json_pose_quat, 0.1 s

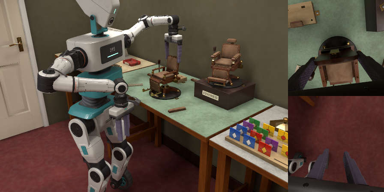R 406 -302 53, 0 0 -100, -8 -100 0, 40. L 326 431 233, 0 0 -100, 91 -41 0, 111. Base. Camera 1087 -1219 753, -48 78 -40, 86 51 -4
{"right": {"position": [0.406, -0.302, 0.053], "rotation": [0.001, -0.999, 0.038, 0.002], "gripper": 0.040}, "left": {"position": [0.326, 0.431, 0.233], "rotation": [0.001, 0.841, 0.541, 0.000], "gripper": 0.111}, "base": [0.000, 0.000, 0.000]}

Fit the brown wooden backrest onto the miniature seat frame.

{"right": {"position": [0.406, -0.303, 0.053]}, "left": {"position": [0.326, 0.430, 0.229], "gripper": 0.101}}
